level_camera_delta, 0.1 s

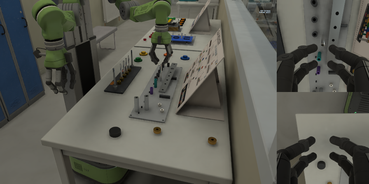R -279 379 716, 0 100 0, 27 0 96, 26, tips 18 -21 147, 18 21 147, -18 21 147, -18 -21 147. L 100 414 1045, 0 100 0, 96 0 -29, 21, tips 18 18 147, 18 -18 147, -18 -18 146, -18 18 146. Base. Camera 544, -1 49 87, 100 3 0

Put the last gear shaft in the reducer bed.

R500500500500500500499t500500500i500500500m500500500r500500500 L500511500500501500496t500496500i500503500m500502501r500498501
